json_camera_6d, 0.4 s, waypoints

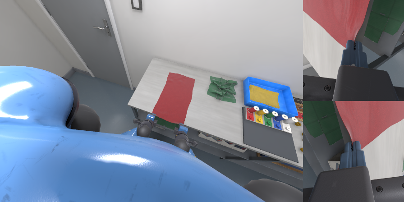R 210 173 731, 25 -27 93, 25 -91 -33, 2. L 15 108 765, 26 -26 93, -25 91 33, 2. Base. Camera 1564, 0 -47 -88
{"right": {"position": [0.210, 0.173, 0.731], "rotation": [-0.934, -0.317, 0.165, 0.250, -0.910, -0.329], "gripper": 0.002}, "left": {"position": [0.015, 0.108, 0.765], "rotation": [0.933, 0.316, -0.174, -0.249, 0.912, 0.326], "gripper": 0.002}, "base": [0.000, 0.000, 0.000]}

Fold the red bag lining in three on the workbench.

{"right": {"position": [0.212, 0.168, 0.729], "rotation": [-0.934, -0.315, 0.168, 0.250, -0.913, -0.321], "gripper": 0.000}, "left": {"position": [0.016, 0.103, 0.763], "rotation": [0.933, 0.317, -0.172, -0.253, 0.914, 0.317], "gripper": 0.000}, "base": [0.000, 0.000, 0.000]}
